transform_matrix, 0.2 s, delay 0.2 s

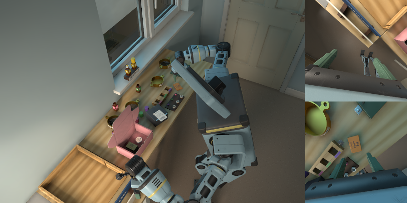R 247 -559 964, 0 0 -100, -88 -48 0, 63. L 459 384 1114, 0 0 -100, 0 -100 0, 110. Base. Camera 291 927 2362, 8 -66 -75, -100 -6 -6
right matrix: 0.480 -0.877 -0.003 0.247 -0.877 -0.480 -0.002 -0.559 0.000 0.003 -1.000 0.964; gripper: 0.063
left matrix: 1.000 -0.001 0.001 0.459 -0.001 -1.000 -0.001 0.384 0.001 0.001 -1.000 1.114; gripper: 0.110
base: 0.000 0.000 0.000

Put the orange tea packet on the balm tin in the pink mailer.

right matrix: 0.479 -0.878 -0.003 0.252 -0.878 -0.479 -0.003 -0.566 0.001 0.004 -1.000 0.935
